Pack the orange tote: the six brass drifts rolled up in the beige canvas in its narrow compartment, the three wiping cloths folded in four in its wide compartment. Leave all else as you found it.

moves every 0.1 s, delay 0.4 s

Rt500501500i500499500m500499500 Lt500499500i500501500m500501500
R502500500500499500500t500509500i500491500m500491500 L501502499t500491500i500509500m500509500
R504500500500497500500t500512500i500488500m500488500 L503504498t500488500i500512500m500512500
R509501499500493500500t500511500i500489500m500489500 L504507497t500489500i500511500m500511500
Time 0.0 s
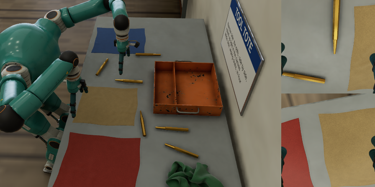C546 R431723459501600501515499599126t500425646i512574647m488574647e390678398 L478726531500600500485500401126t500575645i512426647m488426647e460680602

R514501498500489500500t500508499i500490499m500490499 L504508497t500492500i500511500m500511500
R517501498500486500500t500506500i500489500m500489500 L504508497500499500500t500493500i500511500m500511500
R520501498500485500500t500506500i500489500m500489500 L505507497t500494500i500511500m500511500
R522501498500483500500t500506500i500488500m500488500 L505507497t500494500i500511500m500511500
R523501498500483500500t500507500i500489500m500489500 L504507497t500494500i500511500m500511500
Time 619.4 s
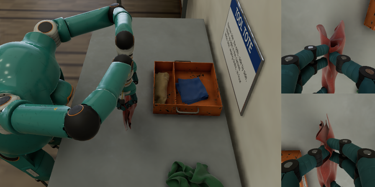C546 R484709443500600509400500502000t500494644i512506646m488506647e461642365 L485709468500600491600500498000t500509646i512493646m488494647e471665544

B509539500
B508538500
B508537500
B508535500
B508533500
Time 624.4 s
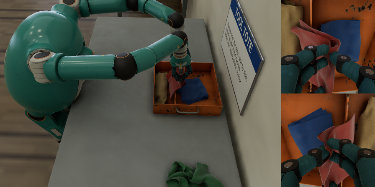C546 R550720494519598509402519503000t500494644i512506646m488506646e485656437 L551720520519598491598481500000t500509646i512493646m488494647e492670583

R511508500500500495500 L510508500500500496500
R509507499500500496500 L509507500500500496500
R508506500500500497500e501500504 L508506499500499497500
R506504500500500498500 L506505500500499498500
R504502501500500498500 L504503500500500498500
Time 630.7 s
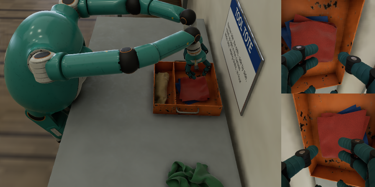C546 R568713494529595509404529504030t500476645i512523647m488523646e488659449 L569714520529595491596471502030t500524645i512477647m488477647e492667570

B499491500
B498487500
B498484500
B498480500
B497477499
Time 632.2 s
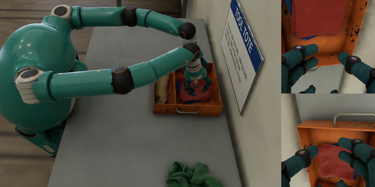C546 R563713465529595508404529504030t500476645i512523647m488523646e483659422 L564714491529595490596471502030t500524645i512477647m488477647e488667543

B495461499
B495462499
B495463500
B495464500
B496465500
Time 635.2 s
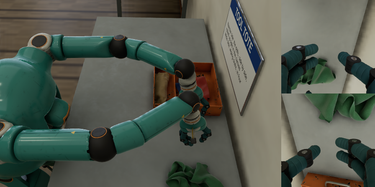C546 R551714401524597507403524505023t500479645i512519647m488520646e473658359 L555714432529595490596471501030t500524645i512477647m488477647e479667482

R483508471498500507500m500501501
R485511474498500506500
R486516478498500506500
R488519483499500505500
R490520487500500504500
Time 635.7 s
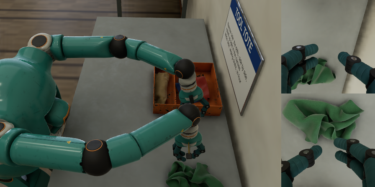C546 R542718385512599502401512505019t500482645i512517647m488518647e471658348 L555714432529595490596471501030t500524645i512477647m488477647e479667482

R492518489500500503500
R493516491500500502500
R494514492500500502500
R495512494500500502500
R496509496
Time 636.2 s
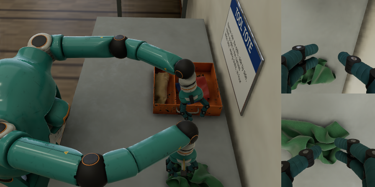C546 R536726376504600500400504504020t500481645i512517647m488518647e468661340 L555714432529595490596471501030t500524645i512477647m488477647e479667482

R498506497
R499503498
hold
hold
R500503499
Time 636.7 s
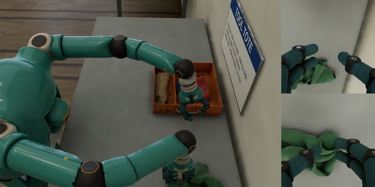C546 R532733372500600500400500504020t500481645i512517647m488518647e467665337 L555714432529595490596471501030t500524645i512477647m488477647e479667482

R500506499e502500502
R500510498
R500511498500500500500
R499514497
R500515497
R500515499
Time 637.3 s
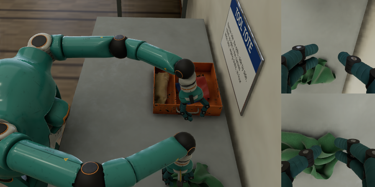C546 R532735371500600500400500504020t500481645i512517647m488518647e467665336 L555714432529595490596471501030t500524645i512477647m488477647e479667482

R500515501
R500513504
R500511507
R500509509
R500507510
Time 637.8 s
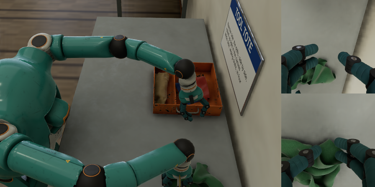C546 R532742370500600500400500504020t500481645i512517647m488518647e468669336 L555714432529595490596471501030t500524645i512477647m488477647e479667482

R500507507
R500508503
R500508501
R500506500
hold
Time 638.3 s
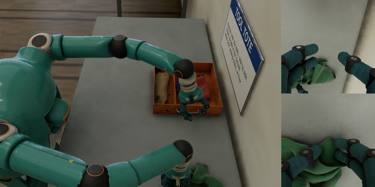C546 R532748374500600500400500504020t500481645i512517647m488518647e469672339 L555714432529595490596471501030t500524645i512477647m488477647e479667482

hold
Rm500501501
hold
Rt500503501i500495500m500497501
Rt500504501m500496501
Rt500505500i500494499
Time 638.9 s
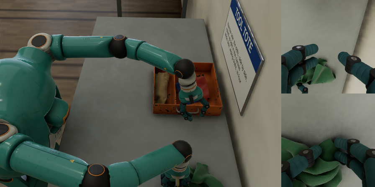C546 R532751375500600500400500504019t500481645i512517647m488517646e469674339 L555714432529595490596471501030t500524645i512477647m488477647e479667482

Rt500506500i500494500m500495500
Rt500506500i500495500m500495500
Rt500505500i500495500
Rt500506500i500494500m500496501
Rt500506500i500494500m500496501
Rt500506499i500493499m500495500
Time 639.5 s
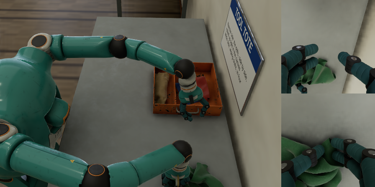C546 R532750375500600500400500504010t500486646i512512647m488514646e469674339 L555714432529595490596471501030t500524645i512477647m488477647e479667482

Rt500501499i500492499m500494500
Rm500493499
Rt500504498i500496498m500498499
Rt500517493i500489494m500491495
Rt500527485i500480488m500483490
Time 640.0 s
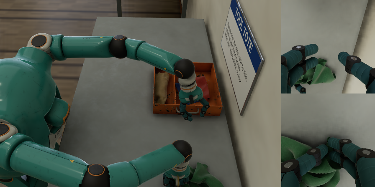C546 R532750375501600500400501504000t500491647i512508648m488508647e469674339 L555714432529595490596471501030t500524645i512477647m488477647e479667482

Rt500533478i500474484m500477486
Rt500530480m500478487
Rt500525483i500482489
R499501499
R499499498
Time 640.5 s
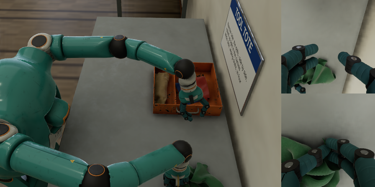C546 R532750375501600500400501504000t500494645i512504647m488505646e469674339 L555714432529595490596471501030t500524645i512477647m488477647e479667482

R499497497e500494499
R499493497
R498489497
R497487496
R497485496
R497482497
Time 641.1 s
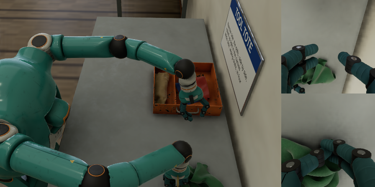C546 R532750374500600500400500504000t500498643i512497644m488504645e469673339 L555714432529595490596471501030t500524645i512477647m488477647e479667482

R496481498
R495481499
R495481500
R496481501
R495481502500500499500
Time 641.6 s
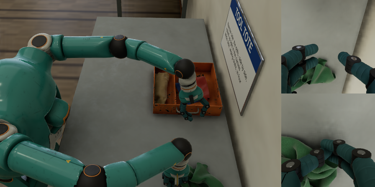C546 R531743372500600500400500504000t500498643i512497644m488504645e467668336 L555714432529595490596471501030t500524645i512477647m488477647e479667482

R495481503500500498500e495486495
R495481504500500498500e495485496
R495483504500500498500
R495485504500500498500
R496485503500500498500
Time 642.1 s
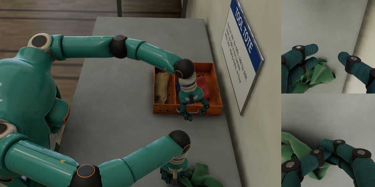C546 R528732372501600500400501504000t500498643i512497644m488504645e465663332 L555714432529595490596471501030t500524645i512477647m488477647e479667482

R497486503500500498500
R497488503
R497489502500500499500
R497491502500500499500
R498492502500500499500
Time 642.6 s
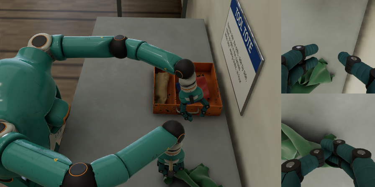C546 R526723374506600500400506504000t500498643i512497644m488504645e463657330 L555714432529595490596471501030t500524645i512477647m488477647e479667482

R499494502500500499500
R499496501
hold
hold
R500500500
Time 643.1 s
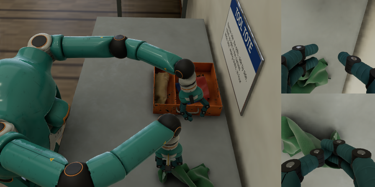C546 R524717376508600500400508504000t500498643i512497644m488504645e462654329 L555714432529595490596471501030t500524645i512477647m488477647e479667482

hold
hold
hold
hold
hold
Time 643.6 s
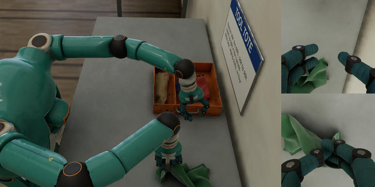C546 R524716376508600500400508504000t500498643i512497644m488504645e461653329 L555714432529595490596471501030t500524645i512477647m488477647e479667482

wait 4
R499498501500500499500
R499495502
R499491503500500498500
R498488504500500497500
R497485505500500497500
R497482506500500497500
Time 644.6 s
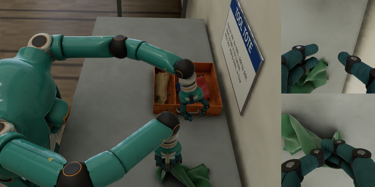C546 R524716376509600500400509504000t500498643i512497644m488504645e461653329 L555714432529595490596471501030t500524645i512477647m488477647e479667482

R496479507500500496500e495486500
R495477508500500495500
R495476509500500495500
R494477509500500495500
R494476509500500494500m500484491
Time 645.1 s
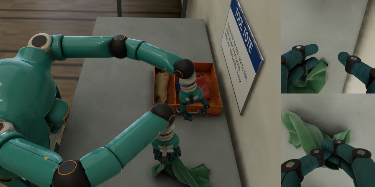C546 R522708379514599500401514504000t500498643i512497644m488504645e460650328 L555714432529595490596471501030t500524645i512477647m488477647e479667482

R493476508500500494500t500520486i500484490m500487493
R492476508500500494500
R490476509500500495500t500510494i500494496m500496498
R489477509500500495500t500507496i500496497m500498499e492486500
R489477508500500494500i500495498
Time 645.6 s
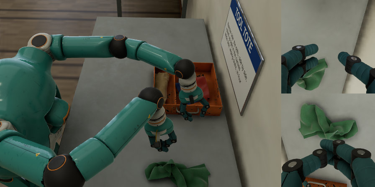C546 R520695384525597500403525504000t500503641i512496643m488496642e457643328 L555714432529595490596471501030t500524645i512477647m488477647e479667482

R489477508500500494500t500511494i500491496m500493497
R489477508500500494500t500508495i500494497m500496498
R490477509500500494500t500501499i500499500m500501501
R490477509500500494500t500496501i500503502m500505503
R489477508500500494500t500495501i500505502m500506503
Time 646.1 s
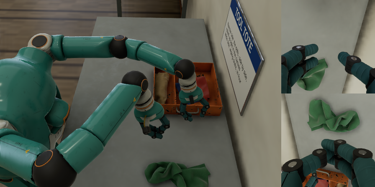C546 R515684388534594500406534504000t500502642i512498644m488498643e453637327 L555714432529595490596471501030t500524645i512477647m488477647e479667482

R488477507500500494500t500493502i500506502m500508503
R488477506500500494500t500494502i500506502e491487501
R487478506500500494500t500495501m500507503e490486501
R487479505500500495500m500507503
R487480504500500495500t500494501m500508503
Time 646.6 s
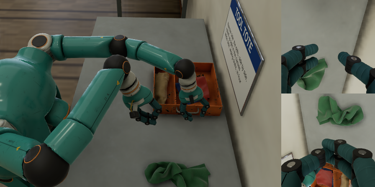C546 R509671392545590500411544504000t500501642i512499645m488498644e449631327 L555714432529595490596471501030t500524645i512477647m488477647e479667483

R489481503500500495500
R490481503500500495500t500494502i500507503
R490484503500500495500t500494502m500509504
R491485503500500495500m500510504
R492487503500500496500t500493502i500508503
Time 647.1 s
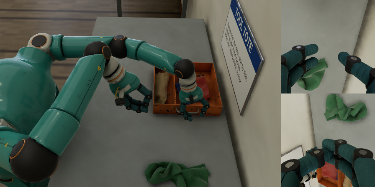C546 R502659395554584500416554504000t500500641i512499644m488498643e445625327 L555714432529595490596471501030t500524645i512477647m488477647e479667482

R493489502500500497500
R494491501500500498500
R496492501500500498500t500492502
R497494501500500498500
R497495501
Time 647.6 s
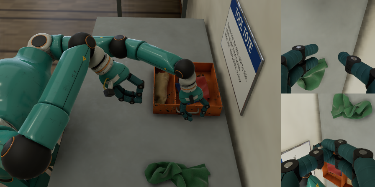C546 R497650397562579500421562504000t500499640i512499644m488498643e442622327 L555714432529595490596471501030t500524645i512477647m488477647e479667482

R498497501
Rm500511505
hold
Ri500509504
hold
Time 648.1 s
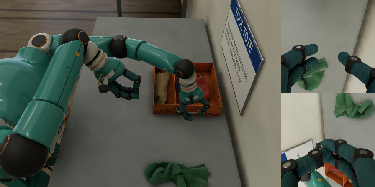C546 R495647397564577500423564504000t500498640i512499644m488498643e440620327 L555714432529595490596471501030t500524645i512477647m488477647e479667482

R501503500500502500500t500484504i500518505m500519506
R503506499500503501500t500468505i500531506m500531507
R506510499501505503500t500459504i500541504m500544505
R508513498502507504500m500529500
R510518497502509505500t500486499i500516498e507502506
R512522497502511506500t500496500e509502509
R514526497503512507500t500500501i500501499m500501499e512505510
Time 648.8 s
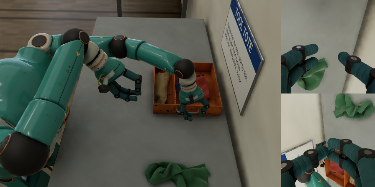C546 R495648397563577498423563506011t500484643i512513648m488512648e441620328 L555714432529595490596471501030t500524645i512477647m488477647e479667482

R516529496503514508500t500502501i500499499
R516530496503515509500m500499499
R516530496503515509500
R517531496503515509500i500499500m500499500
R517531496503515509500t500501501m500499500
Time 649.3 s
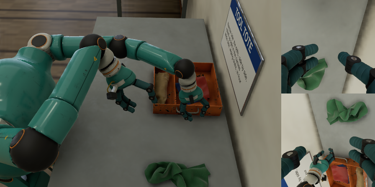C546 R500656396556583492420556520067t500457644i512541648m488541648e446622331 L555714432529595490596471501030t500524645i512477647m488477647e479667482

R517531496504515508500
R516530496504515508500e512511510
R516530496503515508500t500501500i500499500m500499500e513512512
R516528496503515507500t500501500
R514524497504516505500
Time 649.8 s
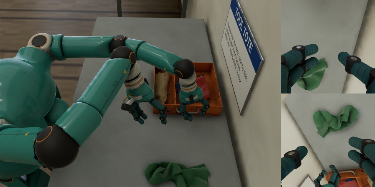C546 R510675393535592484421539548063t500459645i512539647m488539647e455629337 L555714432529595490596471501030t500524645i512477647m488477647e479667482

R511521497504517504500
R509518498504517502500
R509516499504517501500
R509515499504517501500
R509515499504517501500
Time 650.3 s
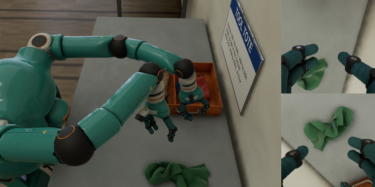C546 R518690391517597483434524571061t500460646i512538647m488539647e462637343 L555714432529595490596471501030t500524645i512477647m488477647e479667482

R509515499504517500500e504506504
R508515500504517500500
R508514499504517501500
R509515499504517501500
R509515499504517501500
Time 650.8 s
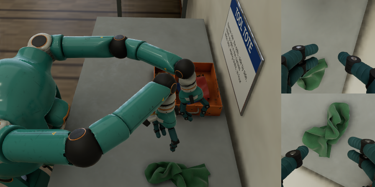C546 R523699390509599486460516590061t500460646i512538647m488539647e465643345 L555714432529595490596471501030t500524645i512477647m488477647e479667482

R508515499504517501500
R508515499504517500500
R508515499504517500500
R508515499503515501500
R507515499503513501500
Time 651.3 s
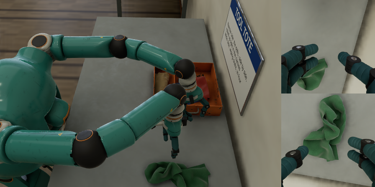C546 R527707390503600492490508599061t500460646i512538647m488539647e468648348 L555714432529595490596471501030t500524645i512477647m488477647e479667482

R505516500503510500500e502506501
R504518499502507500500
R503519499501504500500
R502521500
R502517501
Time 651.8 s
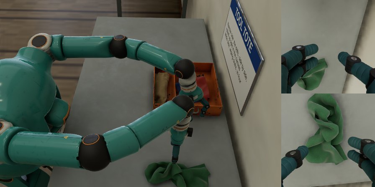C546 R531715390500600498519502598061t500460646i512538647m488539647e470654349 L555714432529595490596471501030t500524645i512477647m488477647e479667482

R501515500
R501511500
R501508500
R500505500
hold
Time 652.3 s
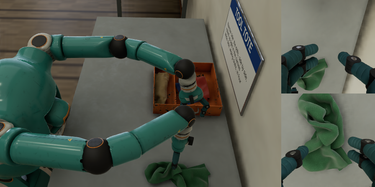C546 R533725390500600500526500596061t500460646i512538647m488539647e471658349 L555714432529595490596471501030t500524645i512477647m488477647e479667482

hold
hold
R500503500
R500507499
R500513499
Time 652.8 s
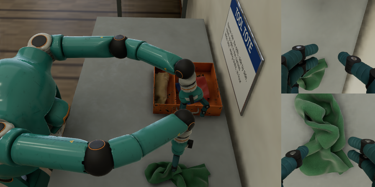C546 R533729390500600500526500597061t500460646i512538647m488539647e471660349 L555714432529595490596471501030t500524645i512477647m488477647e479667482

R500517500
R500521500
R499522500
R499521500e501508502
R500519500e501506503
R500515500
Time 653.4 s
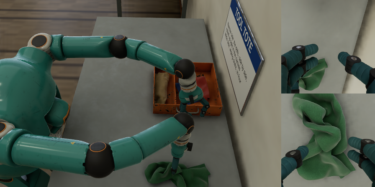C546 R533734389500600500526500597061t500460646i512538647m488539647e472663349 L555714432529595490596471501030t500524645i512477647m488477647e479667482

R499514500
R500509500
R500507500
hold
hold
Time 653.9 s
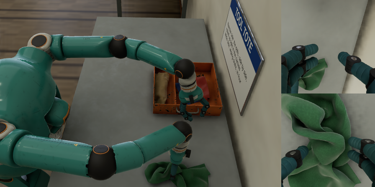C546 R533745389500600500526500597061t500460646i512538647m488539647e472668350 L555714432529595490596471501030t500524645i512477647m488477647e479667482

hold
Rt500505500i500495500m500495500
hold
Rt500505500i500495500m500495500
Rt500505500i500494500m500494500
Rt500505500i500494500m500494500
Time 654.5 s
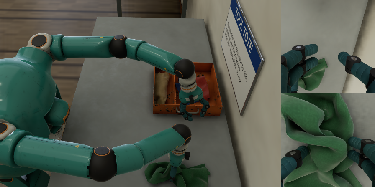C546 R533748389500600500526500597061t500460646i512538647m488539647e473670350 L555714432529595490596471501030t500524645i512477647m488477647e479667482

Rt500505500i500494500m500494500
Rt500505500i500494500m500494500
Rt500506500i500494500m500494500
Rt500506500i500494500m500494500
Rt500506500i500494500m500494500
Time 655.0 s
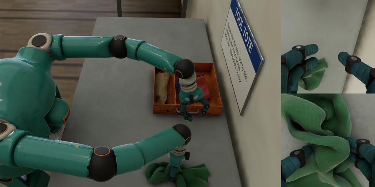C546 R533748389500600500526500597046t500468646i512531647m488531647e473670350 L555714432529595490596471501030t500524645i512477647m488477647e479667482

Rt500506500i500494500m500494500
Rt500506500i500494500m500494500
Rt500506499i500493499m500493499
Rt500506499i500493499m500493499
Rt500505500i500494500m500494500
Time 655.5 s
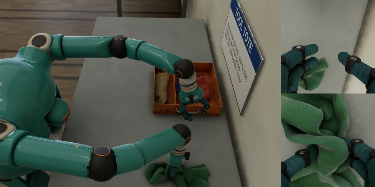C546 R533748389500600500526500597029t500476646i512522647m488522647e473670350 L555714432529595490596471501030t500524645i512477647m488477647e479667482

Rt500504500i500495500m500495500
Rt500504500i500495500m500495500
Rt500505500i500494500m500494500
Rt500505500i500494500m500494500
Rt500505500i500494499m500493499
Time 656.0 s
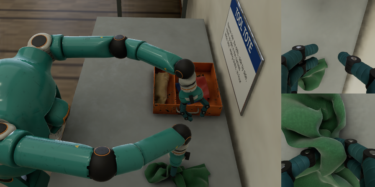C546 R533748389500600500526500597012t500484645i512513647m488513647e473670350 L555714432529595490596471501030t500524645i512477647m488477647e479667482

Ri500493499m500492499
Rt500502499i500492499m500491499
Rt500509497i500493497m500492497
Rt500522490i500484492m500483491
Rt500533481i500476486m500475485
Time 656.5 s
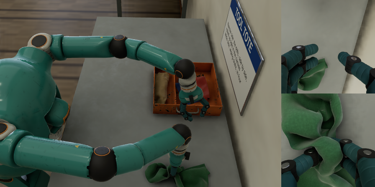C546 R533748389500600500526500597004t500488647i512508648m488509648e473670350 L555714432529595490596471501030t500524645i512477647m488477647e479667482

Rt500535478i500473484m500472483
hold
hold
hold
hold
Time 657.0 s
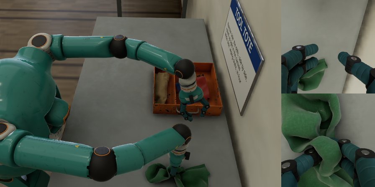C546 R533748389500600500526500597001t500488647i512506648m488507648e473670350 L555714432529595490596471501030t500524645i512477647m488477647e479667482

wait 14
R500498500
R500494500
R500490500
R499487501
R499484501
R498481500500501500500
R497478500i500474485
